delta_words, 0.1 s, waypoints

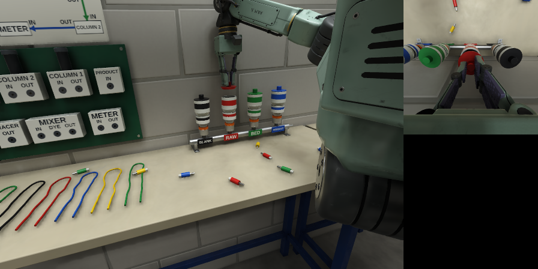R 96 63 718, 0 100 0, -97 0 -26, 16. Base. Camera 316, -2 35 93, 100 7 0

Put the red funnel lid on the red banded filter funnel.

R right 1 down 5 near 1 tipaway 0 close 5 B499500500
